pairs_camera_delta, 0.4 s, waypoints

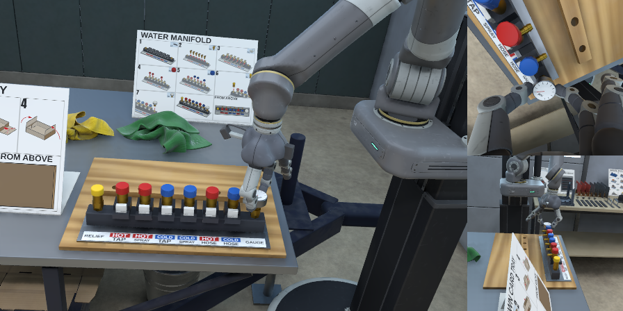R 56 89 1055, -8 84 54, 45 -46 77, 39, tips 0 -34 176, 30 110 169, 0 28 178, -30 110 169. Camera 707, 10 -86 -49

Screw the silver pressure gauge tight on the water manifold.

position x=-1 y=+0 z=+0 rotation rx=-0.6 ry=+5.3 rz=+2.9 grip=+4 thumb thumb_x=+0 thumb_y=-3 thumb_z=+0 index index_x=+0 index_y=+3 index_z=-3 middle middle_x=+0 middle_y=+2 middle_z=+0 ring ring_x=+0 ring_y=+3 ring_z=-3
